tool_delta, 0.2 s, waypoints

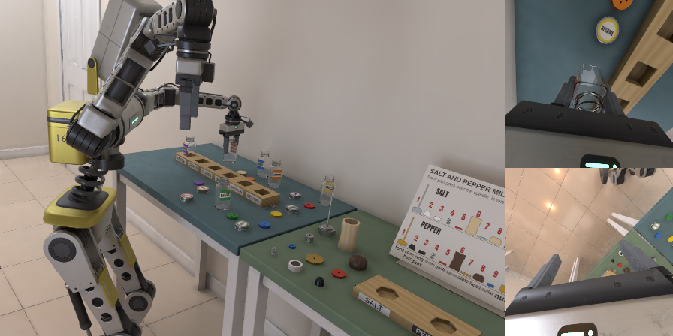R -111 203 905, 0 100 0, 0 0 100, 110. L -44 553 1889, 0 100 0, -65 1 -76, 46. Base. Camera 644, 3 32 95, 100 -10 0

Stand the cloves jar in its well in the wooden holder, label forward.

R500500500 L504515486499501454490
